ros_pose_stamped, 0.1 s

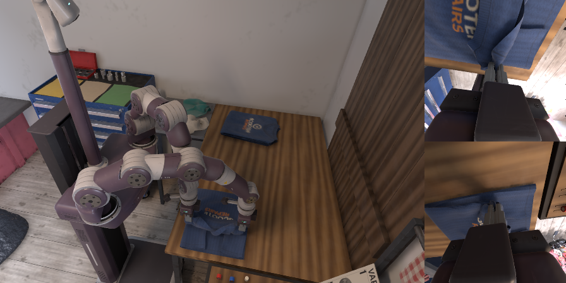R 549 -12 870, 0 0 -100, -1 -100 0, 4. L 319 -12 870, -1 1 -100, -1 -100 -1, 8. Base. Camera 511 -677 1865, -12 76 -64, 98 18 3
right_pose: {position: {x: 0.5492, y: -0.0121, z: 0.8695}, orientation: {x: -1.000, y: 0.003, z: 0.002, w: 0.000}}
right_gripper: {position: 0.0041}
left_pose: {position: {x: 0.3195, y: -0.0119, z: 0.8699}, orientation: {x: -1.000, y: 0.004, z: 0.003, w: 0.003}}
left_gripper: {position: 0.0080}
base: {forward: 0.0000, left: 0.0000, turn_left: 0.000}

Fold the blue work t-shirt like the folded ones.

right_pose: {position: {x: 0.5508, y: -0.0244, z: 0.8538}, orientation: {x: -1.000, y: 0.003, z: 0.000, w: 0.000}}
right_gripper: {position: 0.0000}
left_pose: {position: {x: 0.3198, y: -0.0230, z: 0.8539}, orientation: {x: -1.000, y: 0.004, z: 0.002, w: 0.001}}
left_gripper: {position: 0.0075}
